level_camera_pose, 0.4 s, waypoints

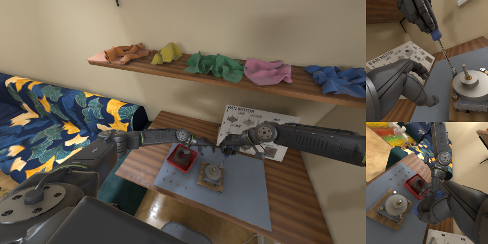R 208 504 300, 3 100 -2, -91 3 42, 22, tips 13 21 105, 21 55 106, 6 56 106, -9 36 47, -18 35 43. L 141 611 362, 39 90 -18, -91 35 -22, 49, tips 13 -8 104, 20 -70 106, 5 -70 105, -8 -34 55, -18 -33 50. Base. Camera 753, 0 71 70, 100 0 0
R552626325503600498409503542022t500500500i500500500m500500500r500500500l500500500 L535653340539590482409535478049t500500500i500500500m500500500r500500500l500500500 B500500500

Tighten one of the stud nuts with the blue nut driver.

R552626325500600499434501575007t502511498i499492498m500496499 L535653341539590482409535478050
